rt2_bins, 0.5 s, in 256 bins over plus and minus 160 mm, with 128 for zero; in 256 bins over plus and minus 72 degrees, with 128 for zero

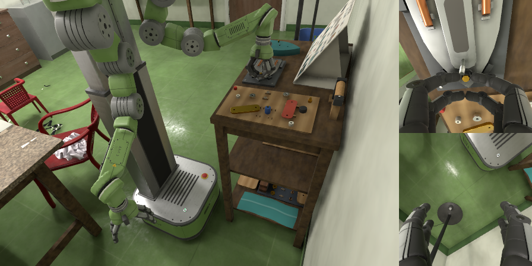R 175 -430 653, 0 0 -100, 60 80 0, 126, tips 18 -74 147, 18 74 147, -18 74 147, -18 -74 147. L 415 314 888, -4 -14 -99, 99 -17 -1, 16, tips 18 16 131, 18 -16 131, -18 -8 130, -18 8 130. Base. Camera 692 -651 1483, -42 61 -67, 88 45 -14

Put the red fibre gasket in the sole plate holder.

0 128 128 128 128 128 128 0 128 128 128 128 128 128 128 128 128 128 128 128 130 125 142 128 128 128 182 128 137 128 128 118 128 128 114 129 128 143 129 128 128 128
